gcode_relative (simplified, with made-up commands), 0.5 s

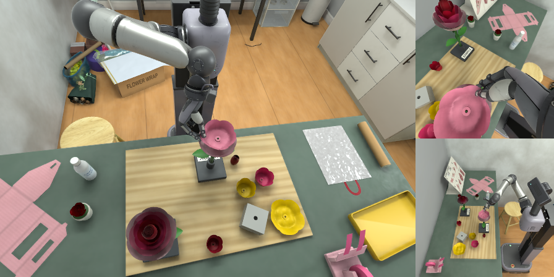R 468 -92 1199, 45 47 -76, 5 -86 -50, 0, tips 13 34 105, 21 45 106, 5 43 106, -8 36 48. Base. Camera 761 -179 1713, -47 18 -86, 18 98 10

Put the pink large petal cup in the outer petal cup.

G91 G1 X0.9 Y0.7 Z-16.6 A-2.6 B0.0 C-0.8 S0.4
